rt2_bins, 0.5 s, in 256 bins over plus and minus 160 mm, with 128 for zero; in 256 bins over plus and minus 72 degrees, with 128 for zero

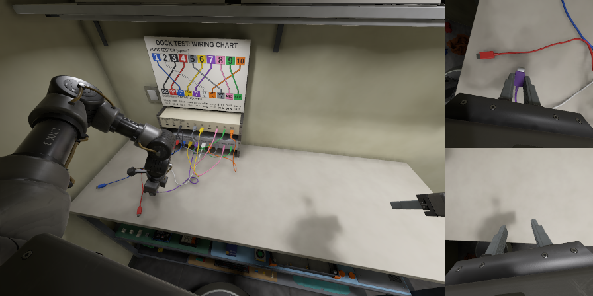R 473 -399 244, 41 14 -90, 34 -94 1, 50. L 403 421 41, -7 36 -93, 98 20 0, 19. Base. Camera 129 24 651, 70 21 -69, 29 -96 0

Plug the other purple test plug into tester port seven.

0 128 128 128 128 128 128 139 111 53 135 128 128 71 255 128 128 128
